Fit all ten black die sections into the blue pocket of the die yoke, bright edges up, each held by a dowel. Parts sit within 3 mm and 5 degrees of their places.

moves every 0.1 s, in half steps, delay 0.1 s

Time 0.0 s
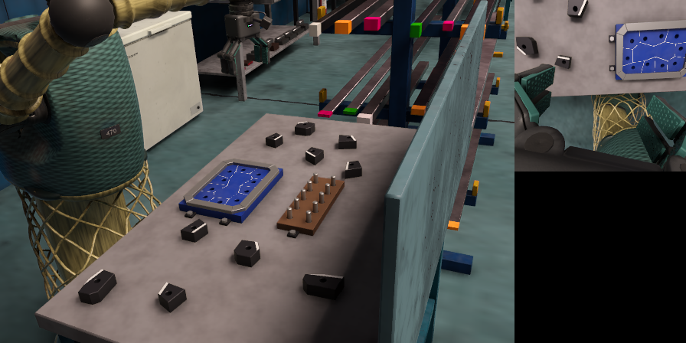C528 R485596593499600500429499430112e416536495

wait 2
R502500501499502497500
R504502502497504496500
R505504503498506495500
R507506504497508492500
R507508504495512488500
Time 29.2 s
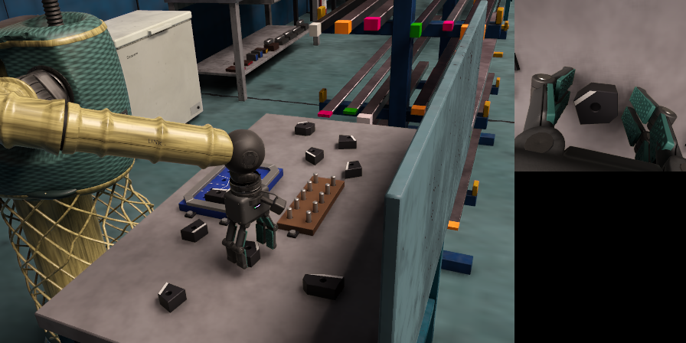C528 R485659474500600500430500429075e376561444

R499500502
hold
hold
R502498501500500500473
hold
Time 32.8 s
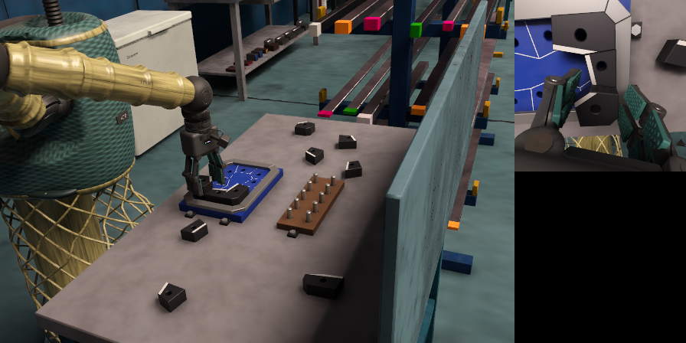C528 R456649534500600500428500431060e381544453

R502506501
R502506501
R499506502
R499506502
R499504502
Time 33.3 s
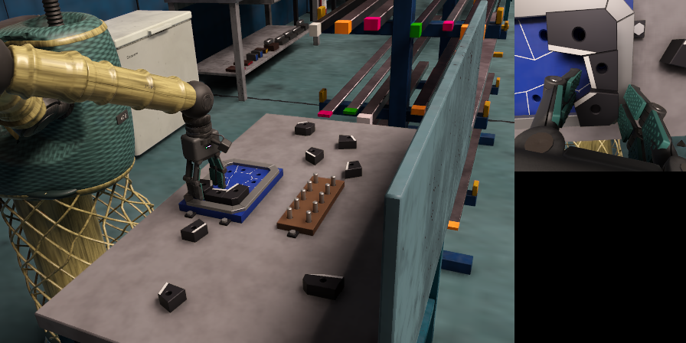C528 R456652534499600500428500431060e383545453

R499506502
R500504500
R500502500
hold
R499500502
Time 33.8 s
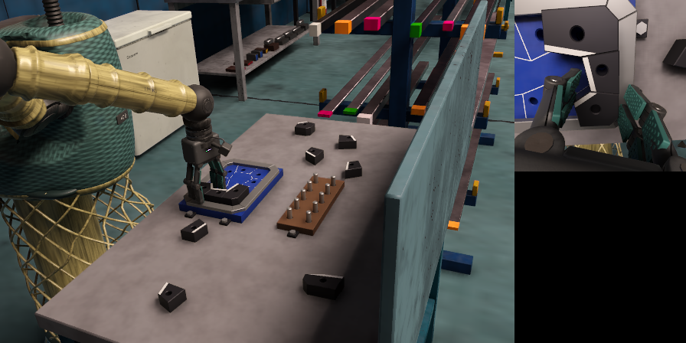C528 R456654534500600500428500431060e384545453

hold
hold
R500496500
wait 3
R501500503500500500510
R501500503500500500507
hold
hold
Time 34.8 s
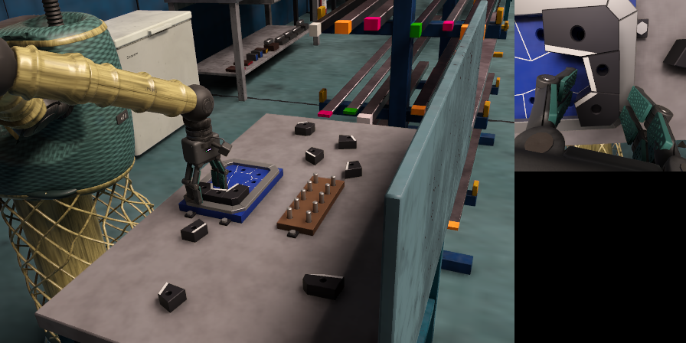C528 R456654534500600500428500431067e384545453

R498498499
R499492502
R499484502
R500470500
R499458497
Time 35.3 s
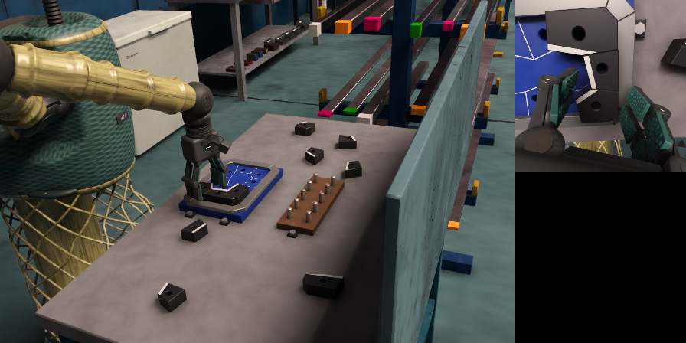C528 R456652534499600500428500431067e383544453

R497468480500508500500e468500488
R496484460500520500495e457514478
R492496428500534500500e437524470
R488500401500546500500e417534464
R484500386500554500500e407542463
